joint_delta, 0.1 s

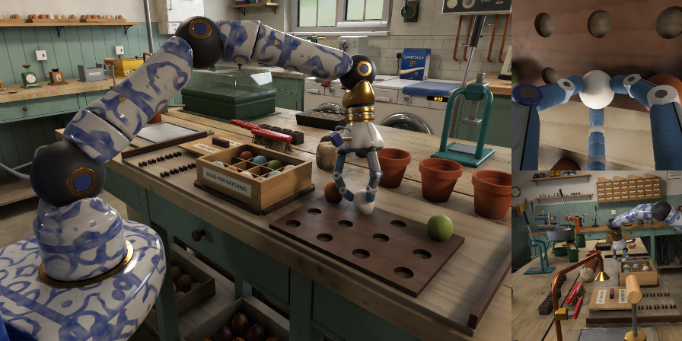R joints 16 50 -47 71 15 72 -97, 416 -416 58, -28 -19 -94, 70 63 -33, 33, tips 0 -25 147, 21 12 147, -22 13 147. Torso joints 484. Base. Camera -300 -538 386, 83 43 -36, 46 -89 -2

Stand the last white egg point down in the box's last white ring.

R494500482494511512491485t500506498i493496498m507496497 B500500500
